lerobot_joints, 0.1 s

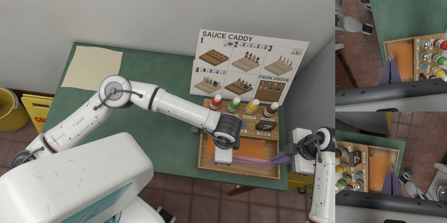R joints 94 52 -78 76 -83 107 -90, 506 -343 993, -8 11 -99, -89 -45 2, 2. L joints 111 -14 -97 66 -68 81 15, 421 -174 991, 5 -12 -99, 89 45 -1, 3. Torso joints 322. Base. Camera 144 -129 1838, 33 21 -92, 57 -82 1
{"right_j1.pos": 94.5, "right_j2.pos": 52.0, "right_j3.pos": -77.6, "right_j4.pos": 76.3, "right_j5.pos": -82.9, "right_j6.pos": 107.2, "right_j7.pos": -90.0, "right_grip.pos": 2, "left_j1.pos": 110.9, "left_j2.pos": -13.9, "left_j3.pos": -96.6, "left_j4.pos": 65.8, "left_j5.pos": -68.2, "left_j6.pos": 80.7, "left_j7.pos": 15.1, "left_grip.pos": 2, "t1.pos": 322.0, "forward.pos": 0.0, "left.pos": 0.0, "turn_left.pos": 0.0}

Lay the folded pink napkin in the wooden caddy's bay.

{"right_j1.pos": 93.0, "right_j2.pos": 53.2, "right_j3.pos": -77.9, "right_j4.pos": 77.8, "right_j5.pos": -83.5, "right_j6.pos": 105.7, "right_j7.pos": -90.2, "right_grip.pos": 4, "left_j1.pos": 109.8, "left_j2.pos": -14.0, "left_j3.pos": -97.6, "left_j4.pos": 67.1, "left_j5.pos": -69.3, "left_j6.pos": 78.8, "left_j7.pos": 16.3, "left_grip.pos": 3, "t1.pos": 322.0, "forward.pos": -0.1, "left.pos": 0.0, "turn_left.pos": 0.0}
